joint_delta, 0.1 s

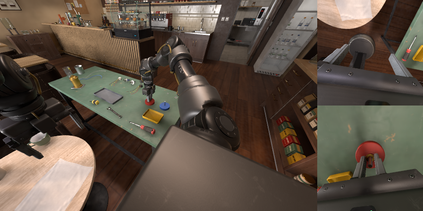R joints -63 128 21 73 -48 28 112, 508 -616 34, 0 0 -100, 0 -100 0, 23. L joints 139 -12 -120 91 -46 47 -161, 452 -68 271, 0 0 -100, 0 -100 0, 110. Torso joints 719. Camera 94 -72 572, 39 -64 -66, -86 -52 0

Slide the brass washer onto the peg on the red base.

R499500500499501500500517 L500500500499500500500500
